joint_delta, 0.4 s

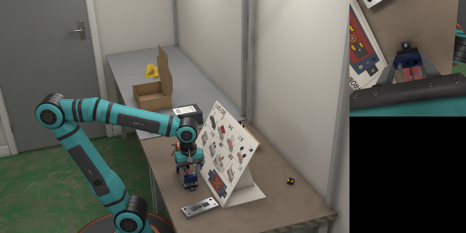R joints 5 -31 135 0 75 -111, 337 -26 55, 0 0 -100, -96 -28 0, 58. Base. Camera 360 -1512 1108, -4 89 -46, 100 1 -6

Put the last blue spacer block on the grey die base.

R500503511500487500490 B500500500
